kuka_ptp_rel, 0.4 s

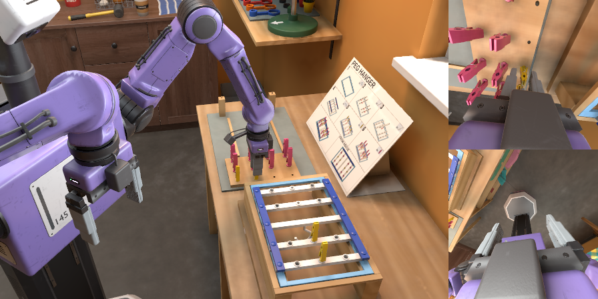R joints 150 36 74 107 100 120 -154, 345 -97 424, 0 0 -100, 0 -100 0, 94. L joints 151 22 -43 121 19 -27 -13, 306 507 66, 0 0 -100, 62 -78 0, 28. Torso joints 697. Base. Camera 752 -411 910, -42 68 -60, 86 51 -2

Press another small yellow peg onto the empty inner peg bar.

L: PTP_REL {A1 0.38, A2 -0.56, A3 -0.11, A4 0.14, A5 0.14, A6 -0.62, A7 0.36}
L: GRIP(0.5)
